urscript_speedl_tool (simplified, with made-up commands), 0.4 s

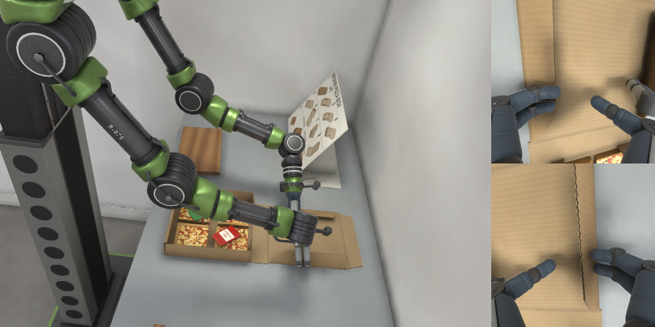R 264 989 780, 22 97 8, -3 9 -100, 47, tips 0 -32 129, 12 30 129, -12 34 130. L 253 982 913, 18 95 -26, -11 -24 -96, 43, tips 0 32 130, 12 -24 127, -12 -31 129. Base. Camera 1828, 6 64 76, 100 -9 0

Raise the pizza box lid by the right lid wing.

right: speedl(in_tool([0.000, -0.005, 0.009, 0.02, -0.01, 0.00]), a=5)
right: rq_move(177)
right: set_thumb([0.000, 0.000, 0.000])
right: set_index([0.000, 0.001, 0.003])
right: set_middle([0.000, -0.006, -0.001])
left: speedl(in_tool([-0.002, 0.004, 0.023, -0.09, 0.00, 0.00]), a=5)
left: rq_move(168)
left: set_thumb([0.000, 0.000, 0.000])
left: set_index([0.000, -0.018, 0.008])
left: set_middle([0.000, 0.000, 0.002])
set_base([0.000, 0.000, 0.000])
